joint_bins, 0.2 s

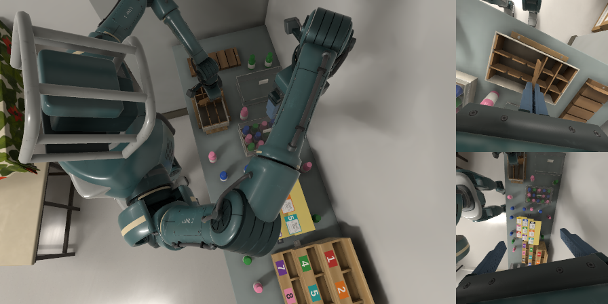R joints 152 20 -126 74 146 -101 125, 426 -136 1399, -1 0 -100, 99 10 -1, 110. L joints 87 45 -122 116 -110 60 -105, 358 191 893, 1 0 -100, 3 100 0, 2. Torso joints 502. Base. Camera 171 -325 1973, 12 25 -96, 89 -46 0

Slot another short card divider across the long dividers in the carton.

128 128 128 128 128 128 128 255 126 118 125 132 122 128 121 1 128 128 128 128
